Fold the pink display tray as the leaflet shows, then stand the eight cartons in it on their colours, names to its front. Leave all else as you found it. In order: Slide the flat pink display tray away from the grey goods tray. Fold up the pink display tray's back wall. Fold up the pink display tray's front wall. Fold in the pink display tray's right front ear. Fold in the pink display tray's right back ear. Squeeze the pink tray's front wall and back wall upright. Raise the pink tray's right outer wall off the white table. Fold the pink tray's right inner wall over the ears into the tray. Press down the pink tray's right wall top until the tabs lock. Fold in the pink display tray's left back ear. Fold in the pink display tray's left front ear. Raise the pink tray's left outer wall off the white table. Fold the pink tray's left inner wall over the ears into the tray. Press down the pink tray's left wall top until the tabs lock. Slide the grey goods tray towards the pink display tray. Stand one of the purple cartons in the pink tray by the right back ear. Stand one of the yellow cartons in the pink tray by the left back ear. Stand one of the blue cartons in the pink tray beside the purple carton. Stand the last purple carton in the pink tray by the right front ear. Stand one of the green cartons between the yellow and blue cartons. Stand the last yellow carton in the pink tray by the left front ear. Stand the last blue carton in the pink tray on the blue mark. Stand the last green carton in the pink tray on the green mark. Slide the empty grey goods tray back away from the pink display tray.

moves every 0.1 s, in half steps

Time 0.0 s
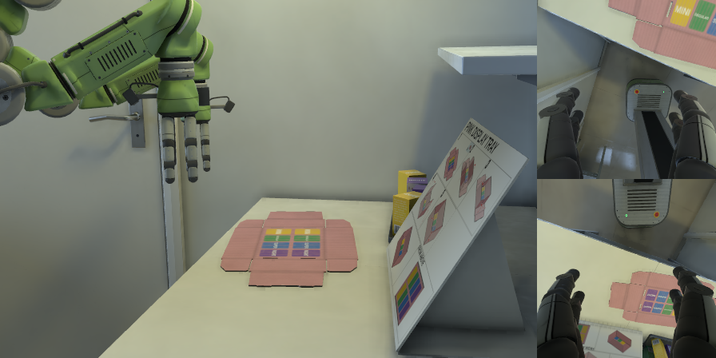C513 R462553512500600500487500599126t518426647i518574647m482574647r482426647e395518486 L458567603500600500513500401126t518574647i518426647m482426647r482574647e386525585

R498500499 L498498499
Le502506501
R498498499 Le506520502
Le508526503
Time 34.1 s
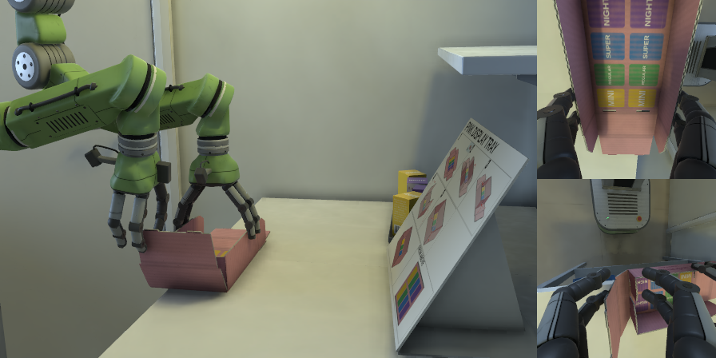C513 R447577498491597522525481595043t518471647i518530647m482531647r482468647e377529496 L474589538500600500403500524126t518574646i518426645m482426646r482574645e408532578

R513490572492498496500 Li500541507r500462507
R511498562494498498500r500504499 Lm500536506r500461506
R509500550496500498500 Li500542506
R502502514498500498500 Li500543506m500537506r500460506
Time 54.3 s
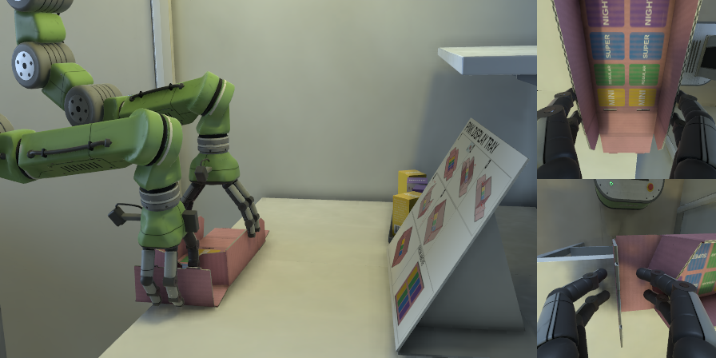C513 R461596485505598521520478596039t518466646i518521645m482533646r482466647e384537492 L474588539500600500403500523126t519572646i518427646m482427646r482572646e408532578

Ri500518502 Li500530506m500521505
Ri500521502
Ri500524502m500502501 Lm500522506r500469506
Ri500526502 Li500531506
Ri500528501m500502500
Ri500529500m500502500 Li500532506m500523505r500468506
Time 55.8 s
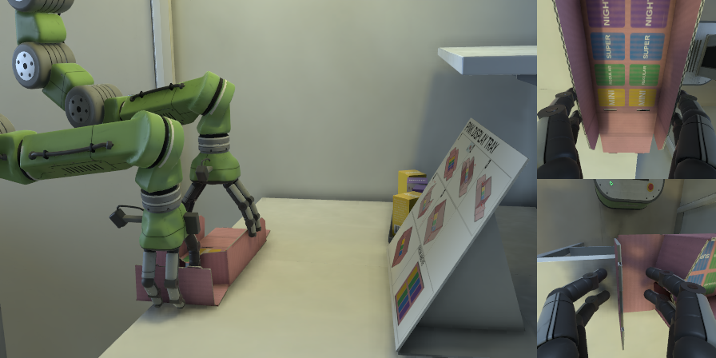C513 R462597485505598521520479596054t518466646i518536647m482534647r482466647e384538492 L474588540500600501403500523126t518576646i518426646m482427646r482575646e408532578

Lt501493502i500519506m500510504r500480506
Ri500526497 Lt501493501i500518505m500509503
Ri500523497 Lt500494501i500518505m500508502r500481505
Ri500516498 Li500517505r500481505
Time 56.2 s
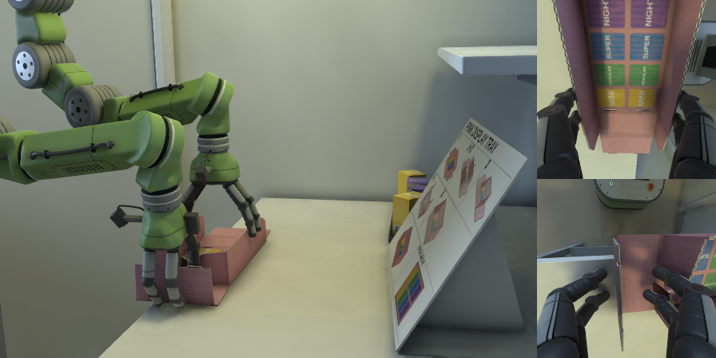C513 R462597486505598520520479596062t518466646i518544647m482532647r482466647e384538492 L474588539501600501403501523126t518575645i518426646m482426646r482576646e408533579

Ri500514498m500502500 Lt500496501i500516505m500507502r500482505
Ri500512499 Lm500506502
Ri500510499m500503500 Lt501496501i500515504m500505502r500483505
Ri500508500 Lt501497501i500514504m500504502r500484505
Ri500507500 Li500513504m500504502
Ri500505500m500504500 Lt501498501i500512505m500503502r500485505
Ri500504500m500505500 Lt501499501r500486505
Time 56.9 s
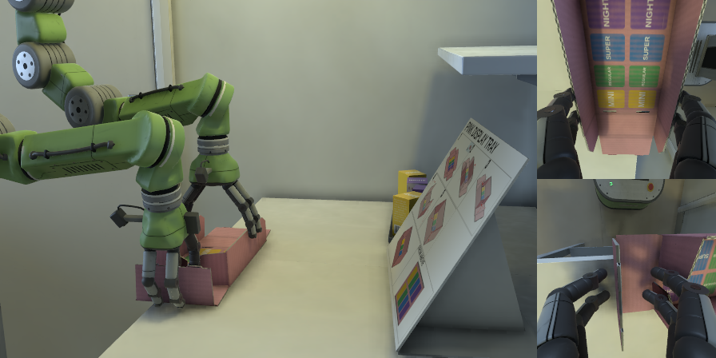C513 R462597486505598520521479596060t518466646i518542647m482531646r482466647e384538493 L474589539501600500403500523126t519576645i518424646m482424646r482575645e408533578

Ri500503499 Li500511504m500503501
Ri500501499m500506500 Li500511504m500503501r500487505
Ri500500499m500507500 Lt500499500m500502500r500488504
Ri500499500 Lt499500500i500510503
Rm500508501 Li500509503m500501500r500488504
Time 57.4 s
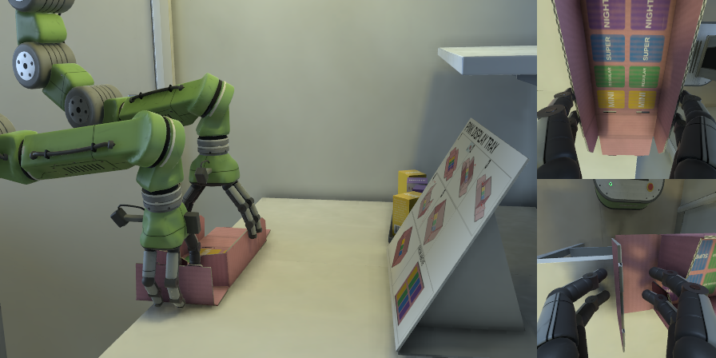C513 R462597486505598520521479596057t518466646i518539646m482531646r482466647e384538493 L474589539500600500403500523126t519577645i518424645m482424645r482576645e408533578

Ri500499501m500509501 Lr500489504
Ri500499501 Li500508503m500500501r500490504
Ri500498500m500508500 Lt500499500
Ri500498500 Li500507502m500500501r500491503
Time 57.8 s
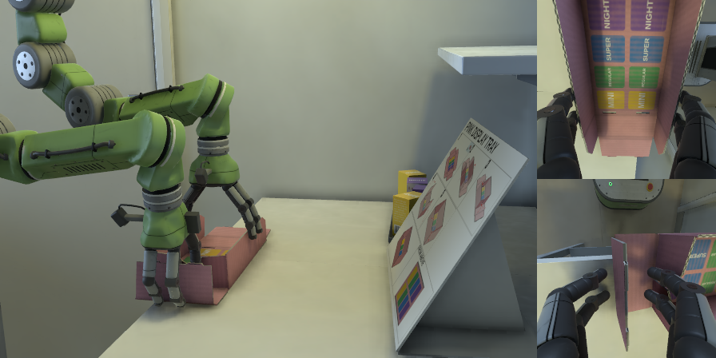C513 R462597486505598520521479596055t518466646i518537647m482535647r482466647e384538493 L474589539500600500403500523126t518577645i518424645m482422645r482576645e408533578

R498498502i500498500 Lm500501500
Ri500498500m500504500 Lt500499501i500506503r500492503
Lt500498501i500506503
Rm500503500 Li500505503r500493503
Rm500502500 Lm500500499r500494503
R498498500t500503501i500496500m500499500r500504500 Li500505502
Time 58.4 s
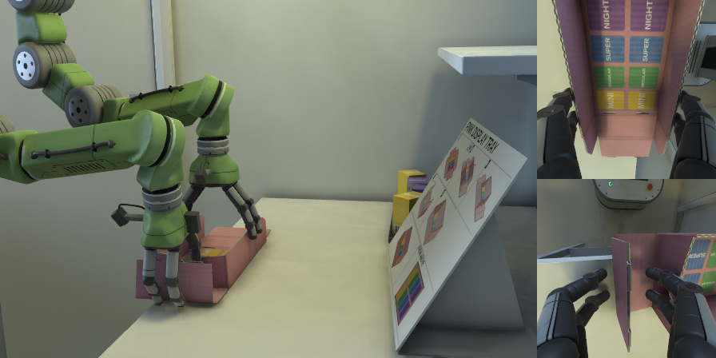C513 R462597486505598520521479596053t518466646i518535647m482536647r482466647e384538493 L474589539500600500403500523126t518576645i518423645m482422644r482576645e408533578

R498498496494500500500t500505501i500494500m500495500r500505500 Lt500498501r500495502
R498498492488500502500t500505500r500505500
R496498492488500502500t500506500i500494500m500495500r500506500 Li500505502r500495502
R496498490488502502500t500506500i500494500m500494500r500506500 Lm500499501r500496502
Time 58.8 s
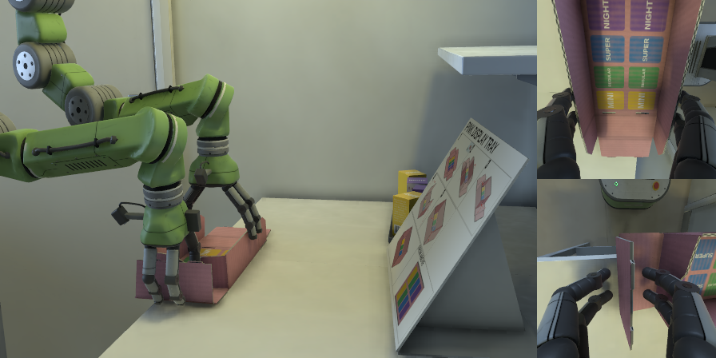C513 R461597485504599514521485597042t518471647i518529647m482532647r482471647e384538493 L474589539500600500403500523126t518576645i518423645m482422644r482576645e408533578

R496498490488502502500t500506500i500494500m500494500r500506500 Lr500497502
R498498492488500502500t500506500i500494500m500494500r500506500 Li500504502r500497501
Rt500506500i500494500m500494500r500506500 Li500504501m500501500
Rt500506500i500494500m500494500r500506500
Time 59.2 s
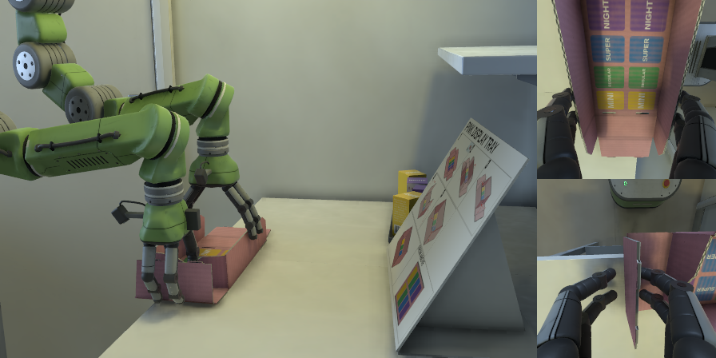C513 R461597483502600507522493597027t518479647i518522647m482526647r482479647e384537494 L474589539500600500403500523126t518576645i518422645m482421644r482576645e408533578

Rt500506500i500494500m500494500r500506500 Li500504501r500498500
Rt500506500i500494500m500494500r500506500
Rt500506500i500494500m500494500r500506500 Lr500499500
Rt500506500i500493500m500494500r500506500 Li500503501
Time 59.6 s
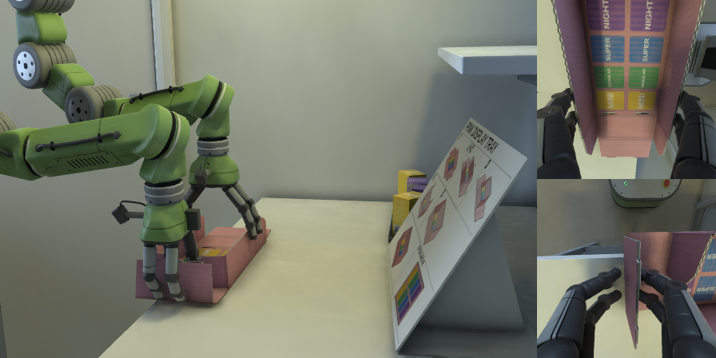C513 R461597483502600507522493597013t518487647i518515647m482519647r482485647e384537494 L474590539500600500403500523126t518576645i518423644m482422644r482576645e407533578

Rt500506500i500493500m500494500r500506500
Rt500506500i500493500m500494500r500506500 Li500502501r500500501
Rt500506499i500493499m500494499r500506499 Lt500499500
Rt500501499i500497499m500494499r500506499
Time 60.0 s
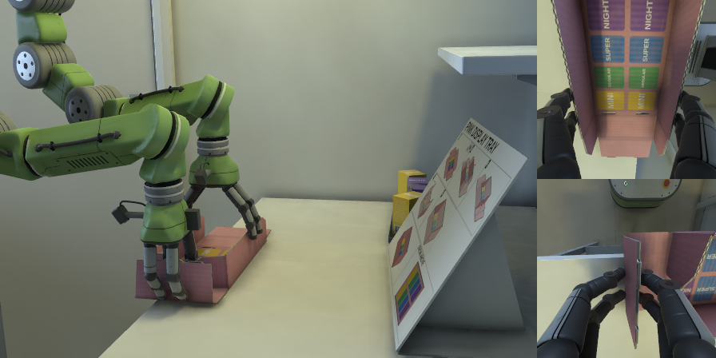C513 R461597483502600507522493597000t518492647i518509648m482512647r482492647e384537494 L474590539500600500403500523126t518576645i518422644m482421644r482578645e407533578

Ri500498499m500494500r500501500 Li500502502r500499500
Lr500499500
Rt500505498i500493497m500497498r500506497 Lr500500499
Rt500509496i500487494m500492495r500513494 Lt500498501
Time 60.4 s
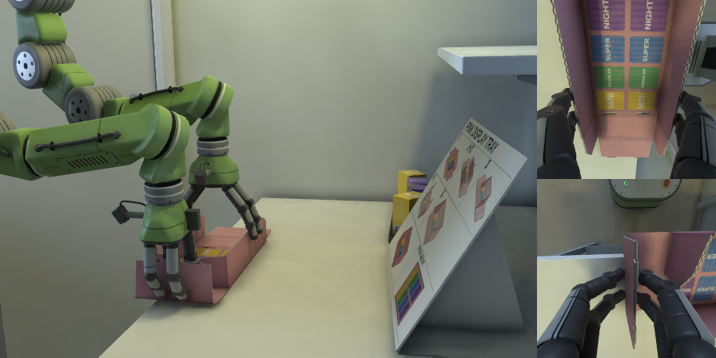C513 R461597483502600507522493597001t518492647i518508647m482508647r482492647e384537494 L474590538500600500403500523126t518576645i518421644m482421644r482578644e407533578

Rt500513494i500481491m500486492r500519490
Rr500518491
R498498502m500486493 Lr500501500
R496498502t500511495
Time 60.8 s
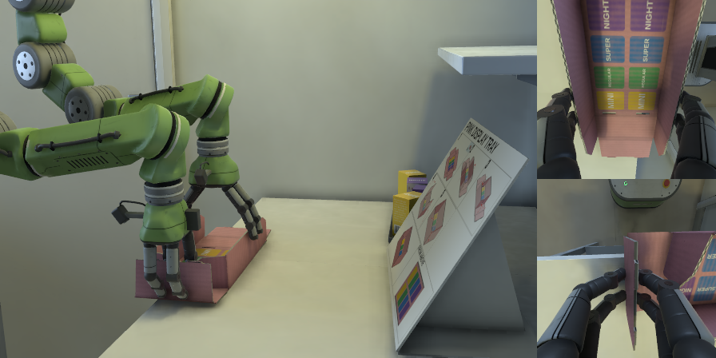C513 R461597483502600507522493597000t518494646i518508647m482508646r482494646e384537494 L474590538500600500403500524126t518576645i518421644m482421644r482578644e407533578

R496498502500500500500
Lm500501501
Lm500500501
Li500504501
R500490506
R500476510498500500500 Lm500501500
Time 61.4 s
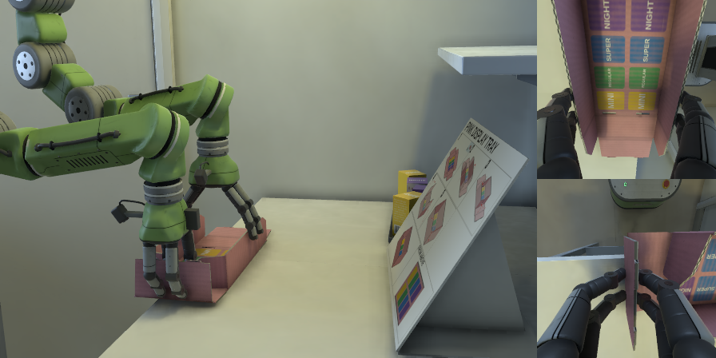C513 R461596483502600507523493597000t518494646i518508647m482508646r482494646e384537494 L474590539500600500403500524126t518577645i518422644m482420644r482579644e407533578

R502466516496500500500 Lm500502500
R504460522
R504462528498500502500 Lr500499501
R505464532496500502500 Lm500503501r500498501
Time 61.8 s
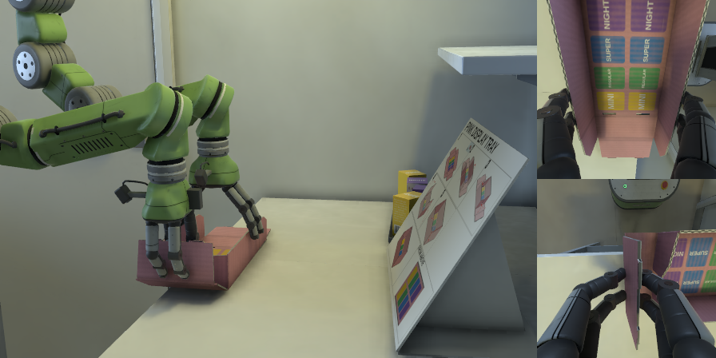C513 R462589487501600504523496597000t518494646i518507647m482508646r482494646e385535495 L474590539500600500403500523126t518578644i518420643m482420643r482580643e407533578

R507470532496500500500 Lm500504501
R507474534496500500500 Li500505502m500503501r500498501
R507480534496498502500 Lt501497501m500502501r500498501
R507484534
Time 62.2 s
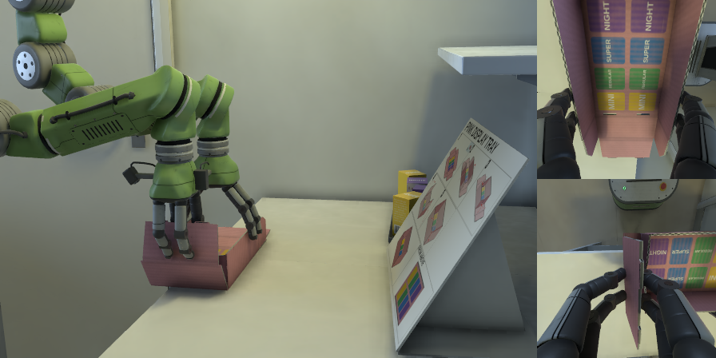C513 R463584493500600501523499597000t518494646i518508647m482508646r482494646e387533498 L474590539500600500403500524126t518577645i518422644m482422644r482579644e407533578

R505490530500500500500 Lm500501501r500498501
R504492528 Lm500501501
R502496520
R500498510
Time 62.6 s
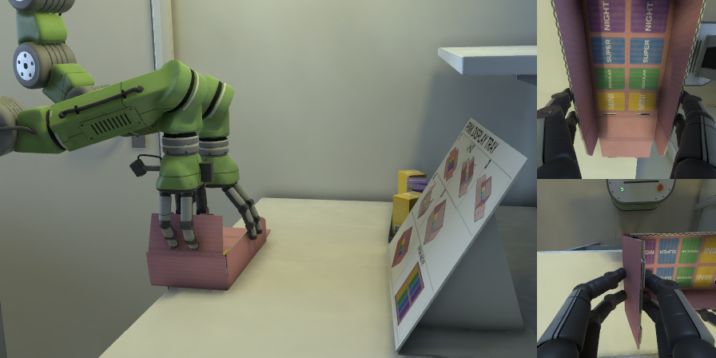C513 R464582499500600500522500597000t518494646i518508647m482508646r482494646e388532499 L474590539500600500403500524126t519576645i518423644m482422644r482579644e407533578

Li500502502
hold
Rt500510495r500516492 Lt500497502i500501501r500498501
Rt500505498i500491496m500493497r500508497 Lt500495502i500507502m500507503r500492503
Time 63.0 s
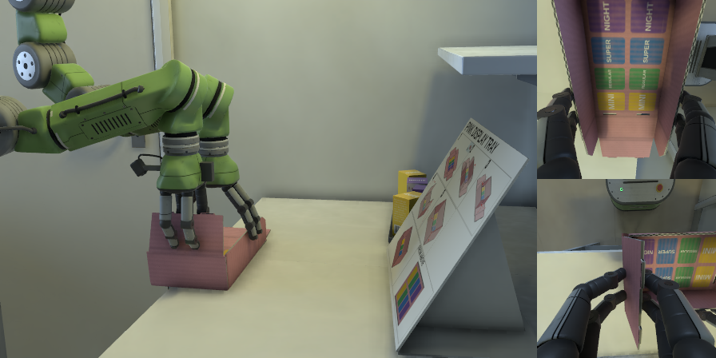C513 R465582499500600500523500597000t518494646i518508647m482508646r482494646e388532499 L474590539500600500403500524126t519577645i518422645m482422645r482578644e407533578

Rt500499500i500500501m500500501r500500501 Lt500491503i500514504m500514505r500485505
Ri500501500m500501500r500499500 Lt500487504i500519505m500519506r500480506
Rt500498500i500501500m500501500r500498500 Li500517505
Rt500498500i500501499m500501499r500498499 Lt500489504i500515505m500516505r500484506
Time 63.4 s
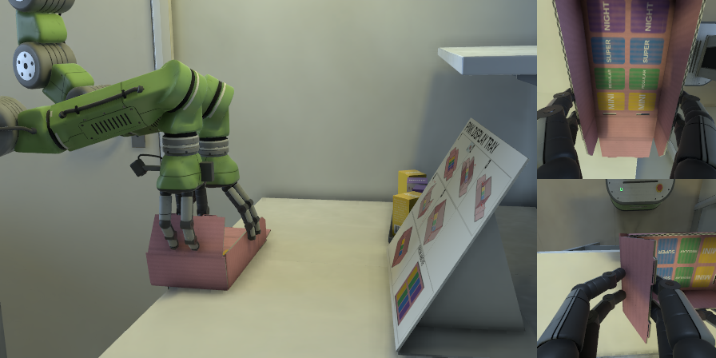C513 R465582499500600500522500597003t518491647i518510648m482511647r482491647e388532499 L474590539500600500403500524126t519575645i518425645m482425646r482576645e407533578

Rt500497500i500503499m500502499r500497500 Lt500493503i500509504m500510504r500489504
Rt500491499i500510498m500510499r500490499 Lt500495502i500506502m500506502r500493503
Rt500484499i500515499m500515500r500484499 Lt500496501i500503501m500504501r500495502
Rt500479499i500517499m500518500r500477498 Lt500497501i500502501m500502501r500497501
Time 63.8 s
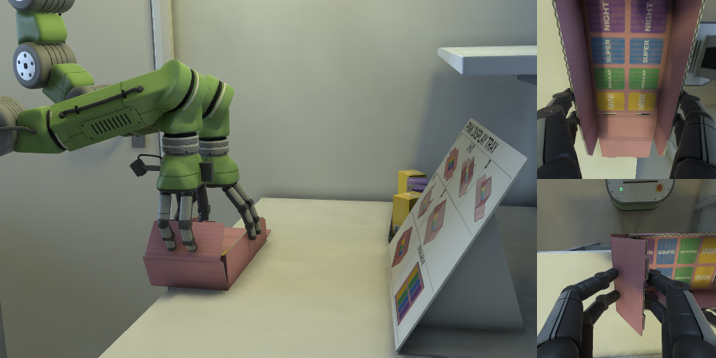C513 R464582499500600500522500597026t518479646i518520646m482521646r482479646e388532499 L474590539500600500403500524126t518576645i518424645m482424645r482577645e408533578

Rt500487500i500513500r500479498 Lt500498501i500501501m500502501r500498501
Ri500507500m500506500r500484498 Lt500499501m500501501r500498501
Rt500501501r500498501 Li500502501m500502501
Rr500505502 Lt500496501i500505502m500505502r500496502
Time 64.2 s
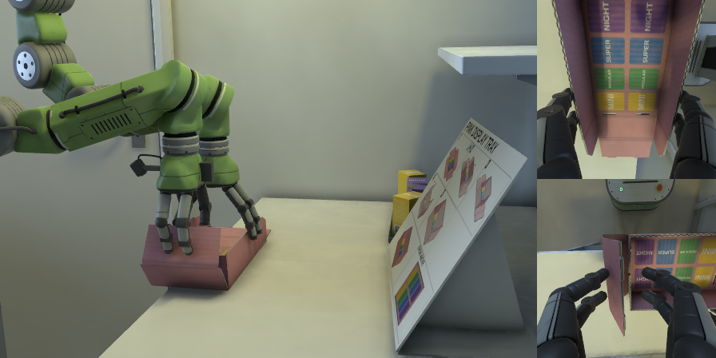C513 R465582499500600500522500597045t518469646i518530646m482530646r482463645e388532499 L474590539500600500403500524126t518577645i518422645m482423645r482577645e408533578

R498498500r500508502 Lt500492503i500511504m500511504r500490504
R494492490 Lt500492503i500512504m500512504r500489504
R490484472502500498500t500501500 Lt500491503i500514504m500514504r500486504
R483472456506500498500 Lt500490503i500514504m500514504
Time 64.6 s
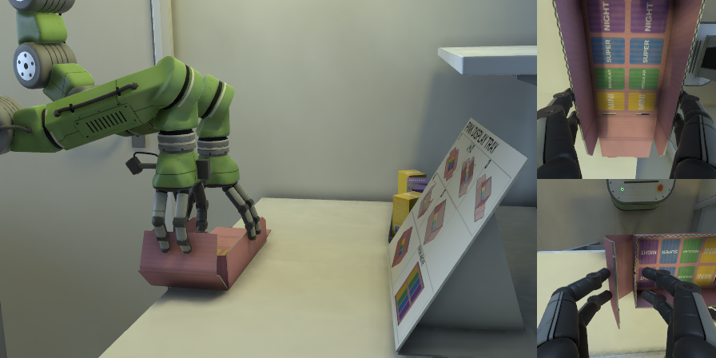C513 R464580497501600501522499597044t518470647i518530646m482530646r482470647e387532498 L474590539500600500403500524126t518575646i518424645m482425645r482576645e408533578

R479460446508500498500 Lt500492503i500511504m500511504r500488504
R475452434510500498500 Lt500494502i500507503m500507503r500492503
R473454424512500498500 Lt500496501i500505502m500505502r500495502
R471470414512500498500e491474470 Lt500498501i500503501m500503501r500497501e502502500
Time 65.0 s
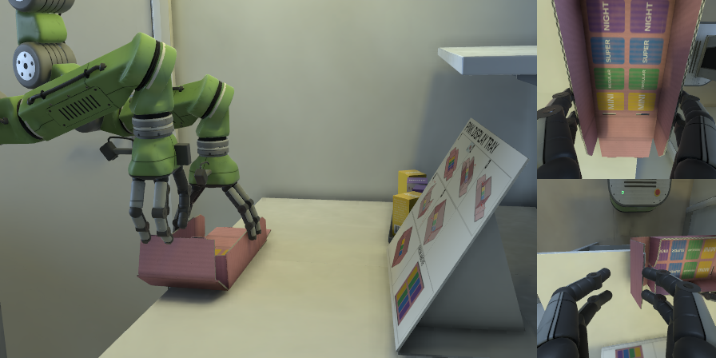C513 R458570481503599510522490597043t518470647i518530646m482530646r482470647e384529493 L474590539500600500403500524126t518575645i518423645m482424645r482576645e408533578

R470492408512500498500 Lt500499501i500502501m500503501r500499501
R473506416510500500500 Li500502501m500502501r500500501
R479508436506500500500 Lt500497501i500505502m500504502r500497501
R487504464 Lt500492503i500511504m500510504r500489504
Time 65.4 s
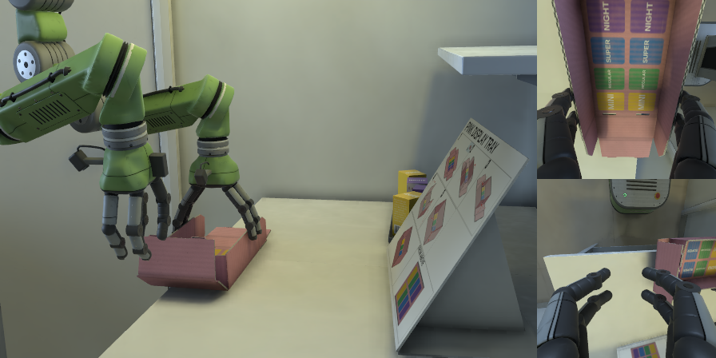C513 R453571465504598517522482596043t518470647i518530646m482530646r482470647e383526487 L474590538500600500403500524126t518576645i518423645m482423645r482577645e408533578

R494502488500500500500 Lt500488504i500517506m500517506r500483506
Lt500488504i500517506m500517506r500483506
Lt500490503i500514505m500514505r500486505
Rt500499500 Lt500495502i500508503m500508503r500492503
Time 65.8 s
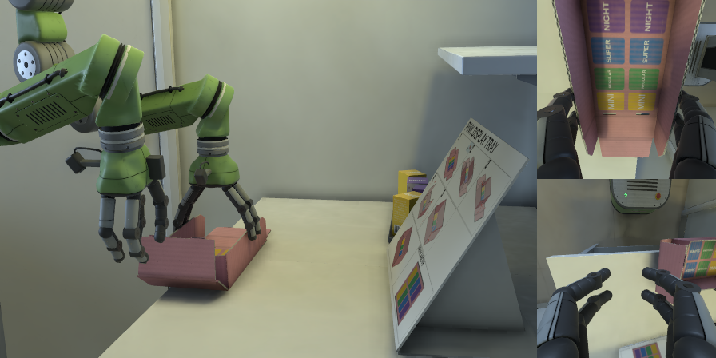C513 R453571464504598517522482596043t518470647i518530646m482530646r482470647e383526487 L474589538500600500403500524126t518575646i518424645m482425646r482576645e408533578

R500512504t500496500i500504500m500504500r500496500 Lr500493503
R500534510498500500500
R500560516496500500500 Lt501496501i500506502m500506502r500494502
R500582522496500500500 Lt501497501i500504501m500504501r500496501
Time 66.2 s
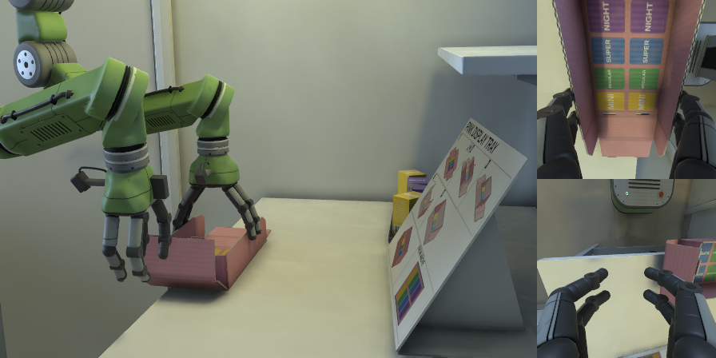C513 R453581466503599515522484596050t518467647i518533646m482533646r482467647e382530488 L474590538500600500403500524126t519576645i518424645m482424645r482577645e408533578

R503584534496500500500t500499500
R505570550494500500500 Lt500498501i500503501m500503501r500498501
R507534564 Lt500496501i500506502m500505502r500495502
R507492574 Lt500497501i500504502m500504502r500496502
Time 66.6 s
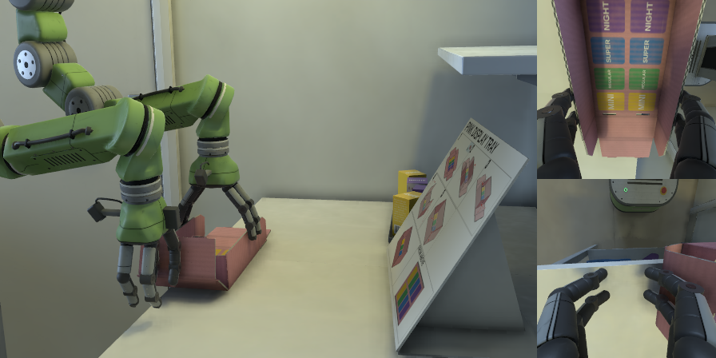C513 R455593475503599512522487597051t518466647i518533646m482533646r482466647e380536492 L474590538500600500403500524126t519576645i518424644m482424645r482577645e408533578

R505466576508500498500 Lt500498501i500503501m500502501r500497501
R503462574524500496500m500502501 Lt500499501i500501501m500501501r500499501
R503470570528500492500i500503501m500503501 Lt500496502i500506503m500506503r500495502
R503478564522500492500m500503501 Lt500491503i500513504m500513504r500488504
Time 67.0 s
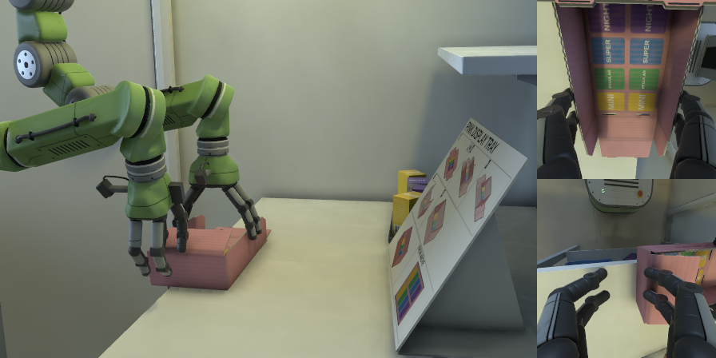C513 R456585493507596526521473594051t518466647i518533646m482533647r482466647e378536494 L474590539500600500403500524126t519576645i518424645m482424645r482577645e408533578

R503490560514500492500 Lt500487504i500518506m500518506r500482506
R505498556508500492500 Lt500488504i500516505m500516505r500484505
R507504548500500494500m500501500 Lt500493503i500510504m500510504r500490504
R507506542496500494500i500502500m500499500 Lt500495502i500507503m500507503r500494503
